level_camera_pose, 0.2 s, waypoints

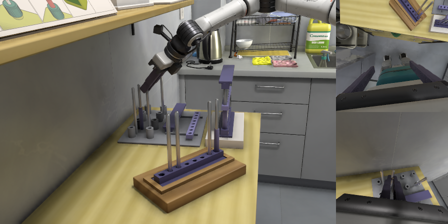R -89 323 1109, -57 73 38, 55 0 83, 9. L 367 166 629, 0 100 0, -4 0 100, 128. Camera 493, -1 35 94, 100 4 0
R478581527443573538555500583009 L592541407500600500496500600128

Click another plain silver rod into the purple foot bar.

R481568518443573538555500583000 L591541407500600500496500600128
